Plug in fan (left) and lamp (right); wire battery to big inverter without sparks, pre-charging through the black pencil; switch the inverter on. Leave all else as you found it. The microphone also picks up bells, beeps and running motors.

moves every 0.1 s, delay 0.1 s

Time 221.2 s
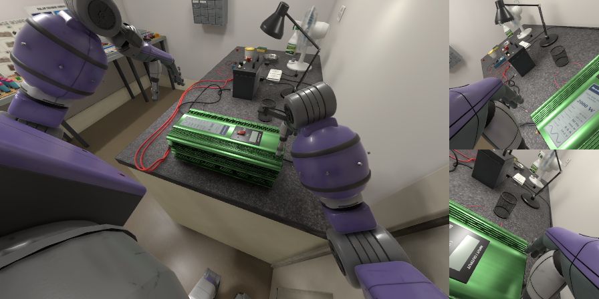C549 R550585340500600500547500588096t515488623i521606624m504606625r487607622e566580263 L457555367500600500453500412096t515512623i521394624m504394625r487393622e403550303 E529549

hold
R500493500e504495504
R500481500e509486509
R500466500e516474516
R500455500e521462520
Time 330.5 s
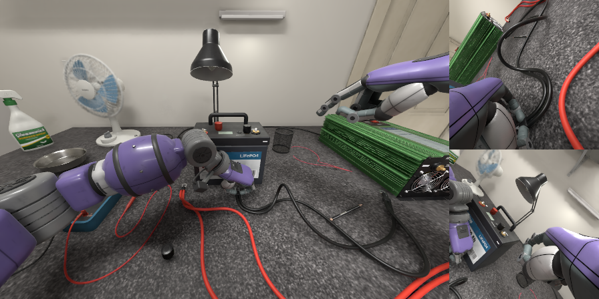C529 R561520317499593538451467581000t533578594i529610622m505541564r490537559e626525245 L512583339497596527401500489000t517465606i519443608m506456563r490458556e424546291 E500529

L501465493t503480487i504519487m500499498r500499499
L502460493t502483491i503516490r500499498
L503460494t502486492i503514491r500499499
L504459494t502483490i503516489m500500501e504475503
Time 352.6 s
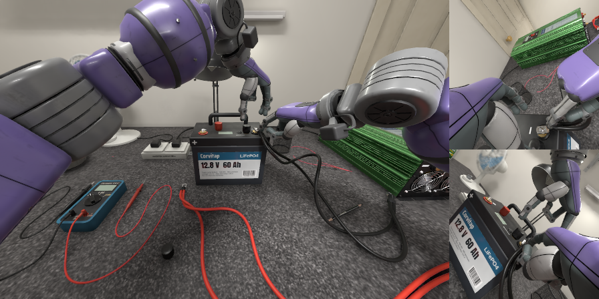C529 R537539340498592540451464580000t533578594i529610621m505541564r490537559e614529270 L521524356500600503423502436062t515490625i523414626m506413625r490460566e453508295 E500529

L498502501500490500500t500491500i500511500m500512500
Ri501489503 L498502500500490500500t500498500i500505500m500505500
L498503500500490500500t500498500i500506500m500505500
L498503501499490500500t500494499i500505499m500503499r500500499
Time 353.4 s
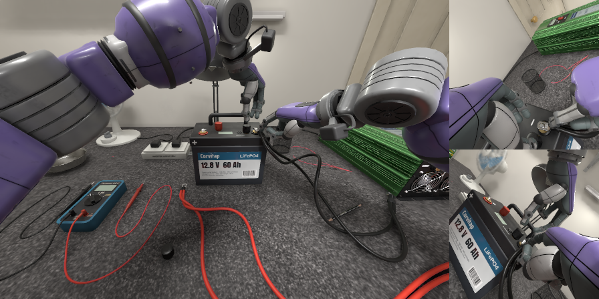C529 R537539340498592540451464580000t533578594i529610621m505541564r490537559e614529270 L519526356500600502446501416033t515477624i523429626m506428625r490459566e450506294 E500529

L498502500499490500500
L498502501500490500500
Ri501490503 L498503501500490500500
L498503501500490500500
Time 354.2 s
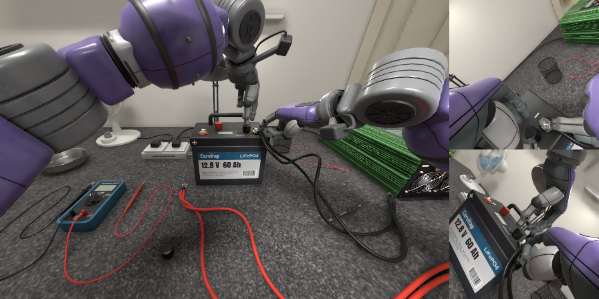C529 R537539340498592540451464580000t533578594i529610621m505541564r490537559e614529270 L517528356500600500473500404033t515477624i523429626m506429625r490460567e451504294 E500529

L500514500t500499500i500502499m500501500
L500515501t500498500i500503499r500500499
L500511501t501488497i500508498m500506498r500500498
L500506501t500498500i500501500m500502500r500500499
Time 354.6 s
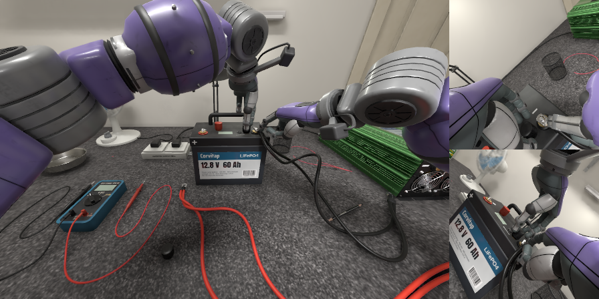C529 R537538340498592540451465580000t533578594i529610621m505541564r490537559e614529270 L517533356500600500479500402029t515476624i523432625m506430625r490460566e450506294 E500529

Lt500491498i500504499m500505499r500500499
Ri502490504 Lt501483495i499508498m500508497r500500497
Lt502481495i499509498m500509497
Lt503475490i498514496m500513495r500500497
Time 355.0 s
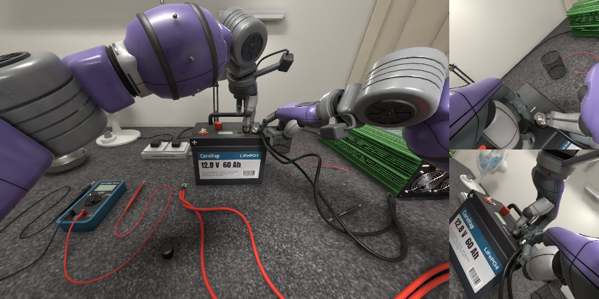C529 R537538340498592540451465580000t533578594i529610621m505541564r490537559e614529270 L517534356500600500479500402016t516467622i523436624m506435624r490460564e450506294 E500529

Ri501489503 Lt503475489r500500497
Lt503474489i498516495m499516494
Lr500499497
R500507501i501491502 Lt502474488r500499497
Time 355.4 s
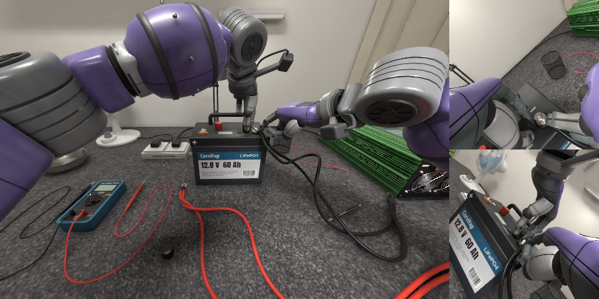C529 R537538340498592540451464580000t533578594i529609622m505541564r490537559e614529270 L517533356500600500479500402014t516466623i524437625m506436624r490460560e450506294 E500529

Lt502472488
hold
Lr500499499
L500498500
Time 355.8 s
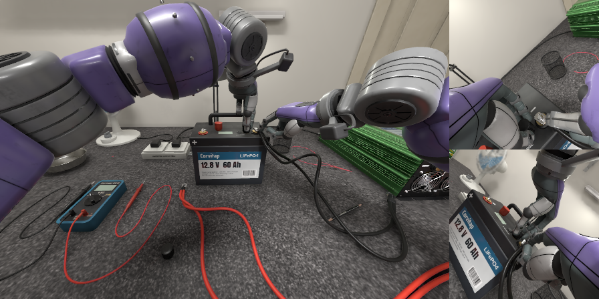C529 R537538340498592540451465580000t533578594i529610621m505541564r490537559e614529270 L517533356500600500479500402014t516466623i524438625m505437624r490459557e450506294 E500529

L500490498
L502484497500504499500r500499499
Ri501491503 L505484497501514499500
L507489499501522498500
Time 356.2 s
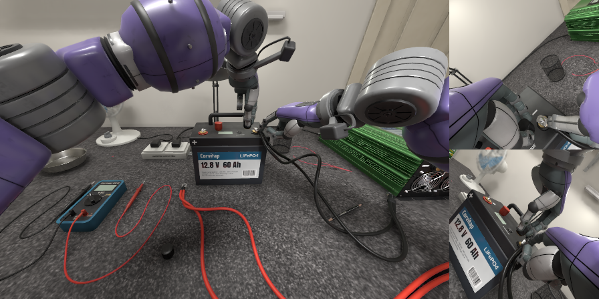C529 R537538340498592540451465580000t533578594i529610621m505541564r490537559e614529270 L518529355500600500475501403013t516466623i524438625m505437624r490457556e450504294 E500529

L509494501501526498500
L509497502501525498500e499507502
L509499501501523498500e501506502
L507501501501520498500
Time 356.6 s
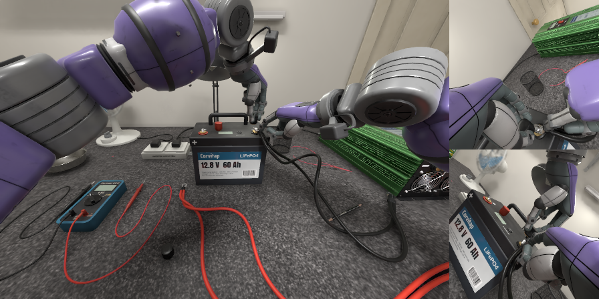C529 R537539340498592539451465580000t533578594i529610621m505541564r490537559e614529270 L522526355503600502442503419013t516466623i524438625m505437624r490457556e449507294 E500529

L504506501501514499500
L502508501500508499500
L501505501
hold
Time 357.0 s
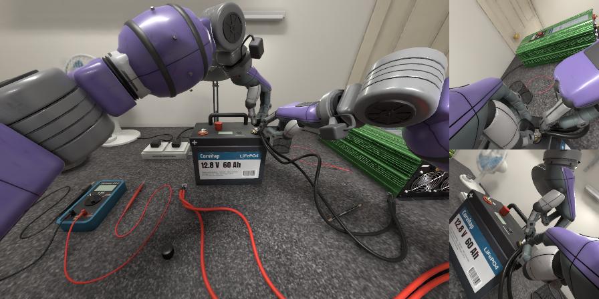C529 R537539340498592540451465580000t533578594i529610621m505541564r490537559e614529270 L523528355505600502428505431013t516466623i524438625m505437624r490457556e449510295 E500529

hold
Ri500491503 L500503501
L500505501500500501500
L500506501
L500506500
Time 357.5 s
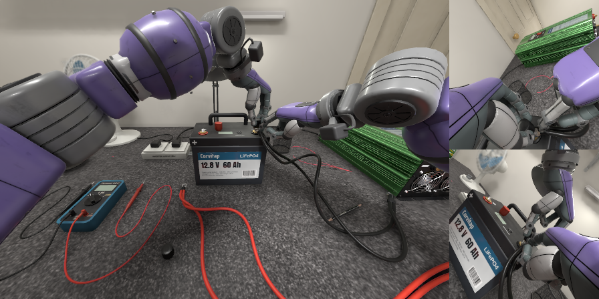C529 R537539340498592539451465580000t533578594i529610621m505541564r490537559e614529270 L523529355505600502428505431013t516466623i524438625m505437624r490457556e449511296 E500529

Ri501491503 L500506501
L500507501500501500500
L500505501500507500500
L500505501500515500500t501473488i497516494
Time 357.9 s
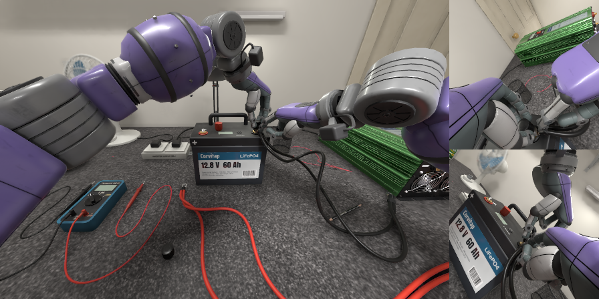C529 R537539340498592539451465579000t533578594i530610621m505541564r490537559e614529270 L524530355505600502428505431013t516465623i524438625m505436625r490457556e449512296 E500529

R501507502 L500505501499519500500
Ri499491503 L500505501499519501500
R501507501 L500505501500519501500
L500505501500519500500
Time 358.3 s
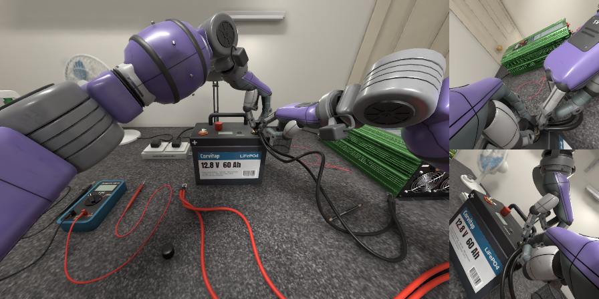C529 R537539340498592539450465579000t533578594i530610621m505541564r490537559e614529271 L523530355506600501414505450013t516465623i523437625m505437624r490457556e452514297 E500529

L500505501499512500500
Ri499491503
hold
Ri498491503
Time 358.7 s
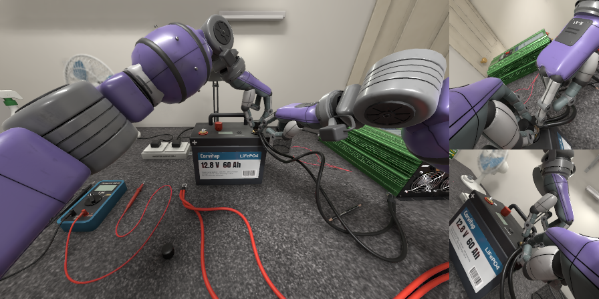C529 R537539340498592540450465579000t533578594i530610621m505541564r490537559e614529270 L523530355506600500406506466013t516465623i523437625m505437624r490457556e456514297 E500529

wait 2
Ri499490503
hold
L500503500
L500501500t500474488
L500500501
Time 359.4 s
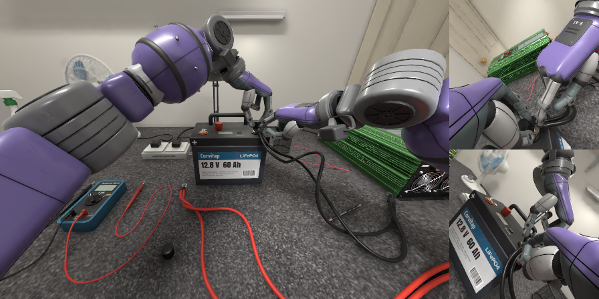C529 R537539340498592539450465579000t533578594i529610621m505541564r490537559e614529270 L523530355506600500406506466013t516465623i523437625m505436625r490457556e456514297 E500529

L500498500
hold
Ri498490503
L500498500
hold
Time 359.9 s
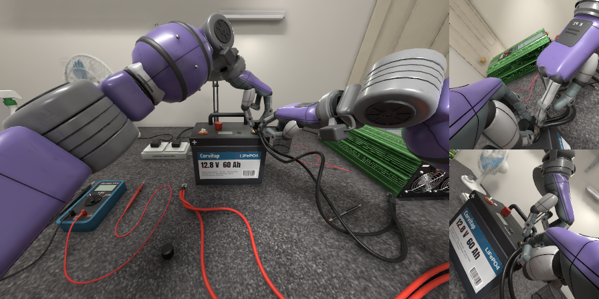C529 R537539340497592540450465579000t533578594i529610621m505541564r490537559e614529270 L523530355505600500406505466013t515465623i523437625m505436625r490457556e457514297 E500529

hold
hold
L500500500
hold
hold
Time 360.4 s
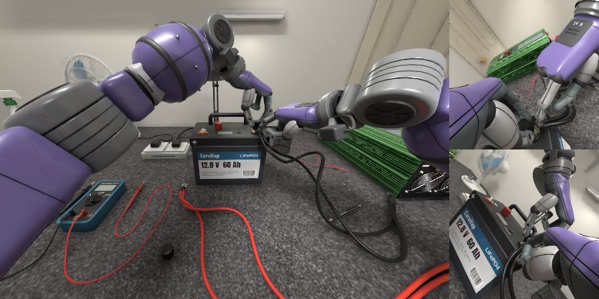C529 R537539340498592539450465579000t533578594i529610621m505541564r490537559e614529270 L523530355506600500406505466013t515465623i523437625m505436625r490457556e457514297 E500529

Ri499489503
hold
hold
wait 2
R502505500 Lt500475489i499515494
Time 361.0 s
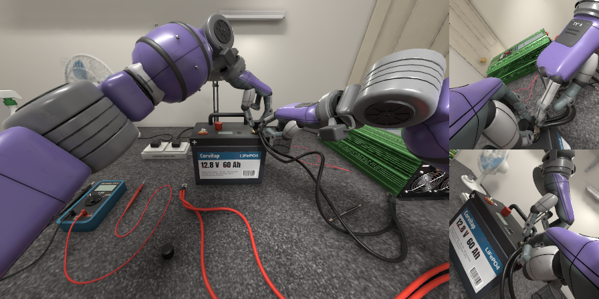C529 R537539340498592539450465579000t533578594i529610621m505541564r490537559e614529270 L523530355506600500406505466013t515465623i523437625m505436625r490457556e457514297 E500529

R506499494i498489504 Lt499488496i499508498m501507498
R510492486 Lt500501500i499500500m500500501
R514486473497501499500 L500500500i499499500m500499500
R515483465497501499500i500502499 L500499500t500501500i500498500m499498500
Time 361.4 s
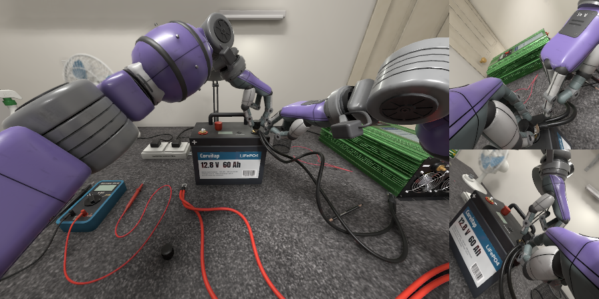C529 R539537335499593538450467580000t533578594i527601624m505541564r490537559e615528268 L523530355506600500406505466017t515468623i523437625m505435626r490457556e457514296 E500529

R513487468i501508498 L500489500t500501500i500498500
R509492477499500499500i502509497 L498478498500500501500t500502500i500497500m500497500
R505496488499500499500i501506498 L488473490500499502500t500509501i500492500m501493500r500502504
R501499496 L477476482501498504500t500509501i500494500m501495500r500503506
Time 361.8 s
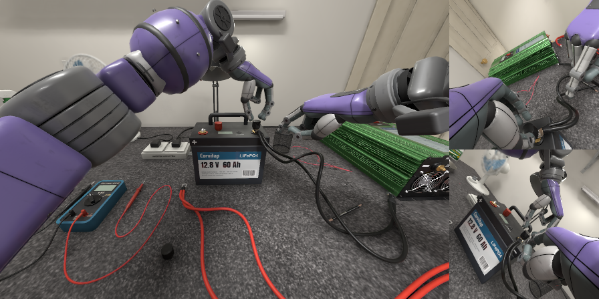C529 R545532324500593536451468581000t533578594i529608622m505541564r490537559e620526261 L522524354505600500406504466022t515469623i523433625m505432625r490457556e459510296 E500529

L475482482501497504500i501496500m501497500r500503507
R499500500 L482489486500498503500t500503500r500501506
L491495493t500502500
L498499498
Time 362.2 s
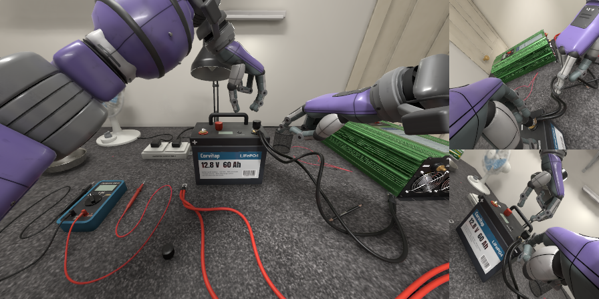C529 R545532323500594535451469581000t533578594i529610622m505541564r490537559e620526260 L514517348500600501407500463035t515478624i524428625m506428625r490460564e449507294 E500529

Lr500500501
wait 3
L500500500
L500500499
hold
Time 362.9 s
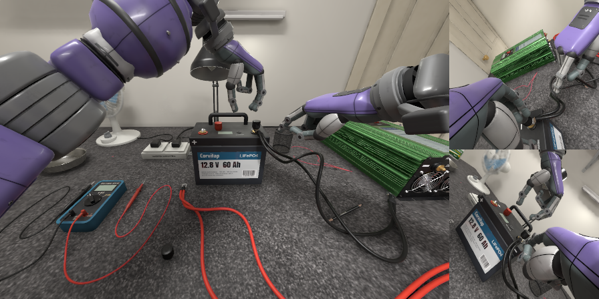C529 R545532323500594535451469581000t533578594i529610622m505541564r490537559e620526260 L513517347500600500407500463036t515479624i524428625m506428625r490460566e448507294 E500529

L500500500
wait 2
Lt500501501i500498501
Lt500508502i498490502m500509495
Lt500519501i495479501m499525477
Lt500527499i495473498m500525462
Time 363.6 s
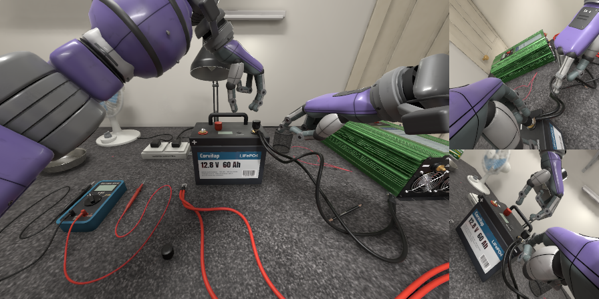C529 R545532323500594535451469581000t533578594i529610622m505541564r490537559e620526260 L513517347500600500407500463039t515481625i524424627m506430624r490460566e448507294 E500529

Lt500525497i494478496m500515462
Li498488497m501505477
Li497495498m501502490
Li498499500m500501494
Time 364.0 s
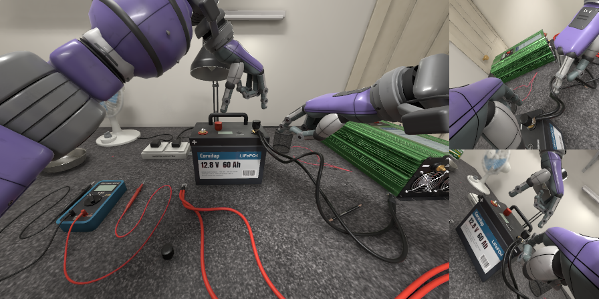C529 R545532323500594535451469581000t533578594i529610622m505541564r490537559e620526260 L513517347500600500407500463069t515510624i517396624m506456581r490460566e448507294 E500529

Lm500500495
hold
hold
L489504496503502500500t500490501i500505501
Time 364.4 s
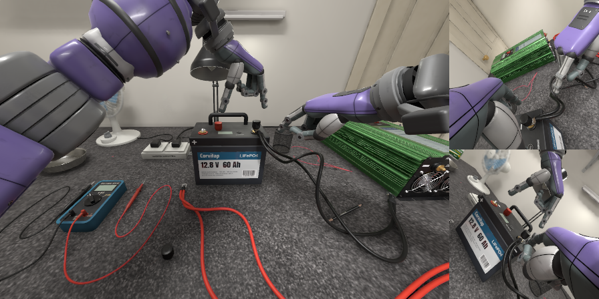C529 R545532323500594535451469581000t533578594i529610622m505541564r490537559e620526260 L513517347500600500407500463071t515512623i515395624m506457574r490460566e448507294 E500529

L477510491506504501500t500485501i500510501
L463515487510506501500t500486499i500512501e449518496
L455519484512508501500t500489493i500513494e441521490
L452520482513509502500t501488486i500513488e442524485
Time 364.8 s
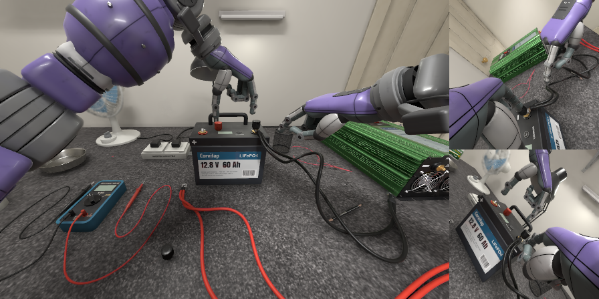C529 R545532323500594535451469581000t533578594i529610622m505541564r490537559e620526260 L505521344499600509405502468052t515498624i515405625m506457574r490460566e435512293 E500529

L451521481513509502500t501490485i501513484e444525480
Re501500500 L453520482513509501500t501491489i501511488e447524474
L453522483512509501500t501489495i501510495
L454526486512508502500t501490498i501509499
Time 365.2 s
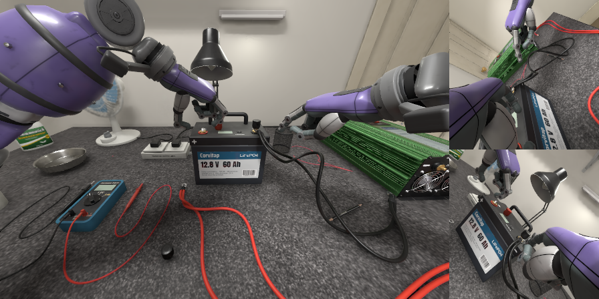C529 R545532323500594535451469581000t533578594i529610622m505541564r490537559e620526260 L485529337499596529402504481029t516484608i516423609m506457574r490460566e411522284 E500529

L458533490510507502500t501496499i501505500
L470540499506505501500i501504500
L481547508503503501500t500501500
L488552514t500499500e491521487
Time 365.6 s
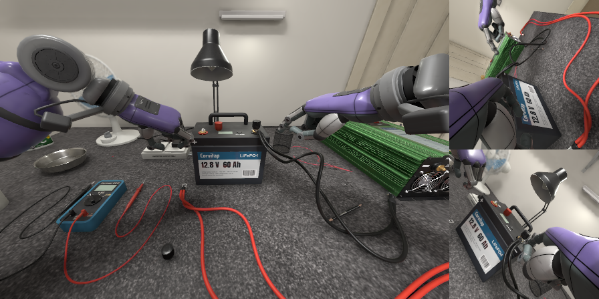C529 R545532323500594535451469581000t533578594i529610622m505541564r490537559e620526260 L467545334500590544400504492017t517477606i517432608m506457574r490460566e394537269 E500529

L492550514t500496500e495518491
L493547513t500496499i500505498e497518493
L493542512t500499500i500501500e499516496
L494533510t500498499i500503499e500512497
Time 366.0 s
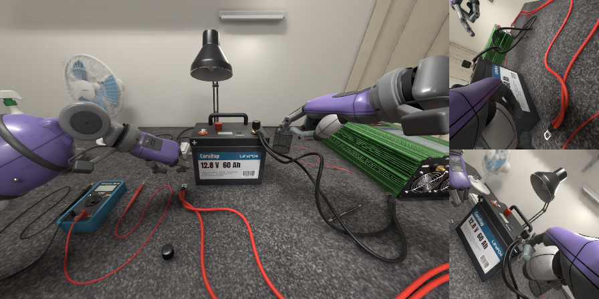C529 R545532323500594535451469581000t533578594i529610622m505541564r490537559e620526260 L464564339500590544400504493013t517474606i518434608m506457574r490460566e393543266 E500529

L496525507t500500501i500498501e500509498
L498513504
hold
L500500500
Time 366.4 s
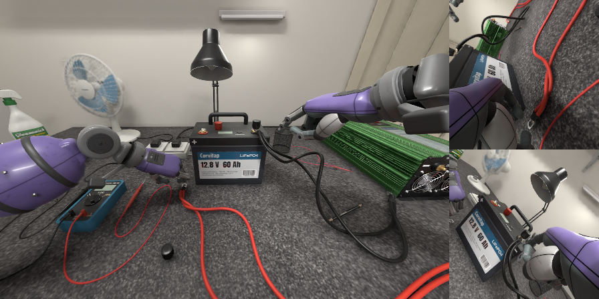C529 R545532323500594535451470581000t533578594i529610622m505541564r490537559e620526260 L462575342500590544400504493012t517473606i518434608m506457574r490460566e393546265 E500529

hold
L501501500
L504503501499501500500
L509506502
L513510503498502499500
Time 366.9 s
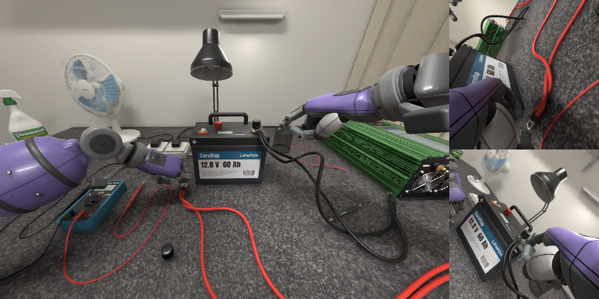C529 R545532323500594535451469581000t533578594i529610622m505541564r490537559e620526260 L463576342500590543400504493013t517473607i518434608m506457574r490460566e393547266 E500529

L515512504497503499500
L511512503
L505510501
L501505500
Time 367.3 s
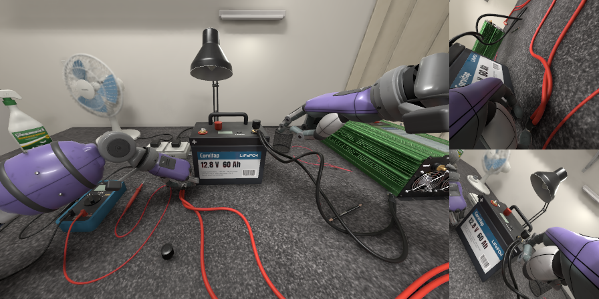C529 R545532323500594535451469581000t533578594i529610622m505541564r490537559e620526260 L468581343502591540400504496013t517473607i518434608m506457574r490460566e397549270 E500529

L500502500
hold
hold
L500500500500501500500
L500502500
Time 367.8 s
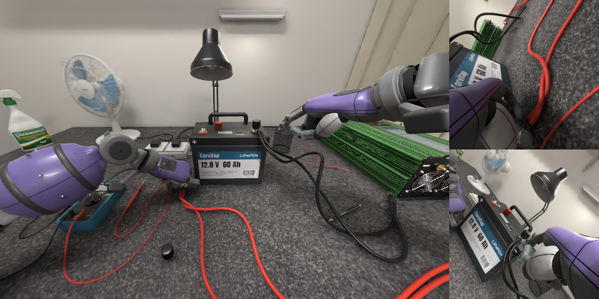C529 R545532323500594535451469581000t533578594i529610622m505541564r490537559e620526260 L468582343502591541400504496013t517473607i518434608m506457574r490460566e397550270 E500529

L500504500500501501500
L500506500
L500506500
L499506500
